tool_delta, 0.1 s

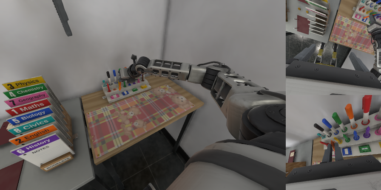R -128 338 542, -62 65 45, 76 35 55, 10. L -219 39 241, 0 100 0, 81 0 58, 110. Base. Head -36 40. Camera 459, 0 64 77, 100 0 0

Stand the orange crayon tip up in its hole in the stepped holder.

R509481515495515473497 L500500500 B500500500 E500499
